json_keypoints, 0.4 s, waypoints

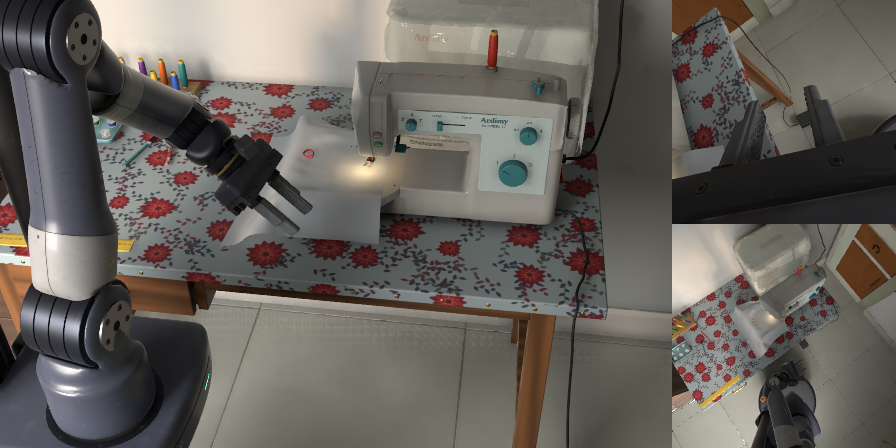R 281 291 239, 73 -7 -68, -22 -97 -13, 37. Camera 571 -722 1077, -17 76 -63, 98 18 -5
{"arm": {"points": [194.0, 299.8, 320.9, 287.8, 318.6, 243.1, 275.2, 263.1, 235.6]}}

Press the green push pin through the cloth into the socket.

{"arm": {"points": [169.2, 343.9, 256.2, 239.1, 387.9, 165.5, 249.5, 338.5, 163.6]}}
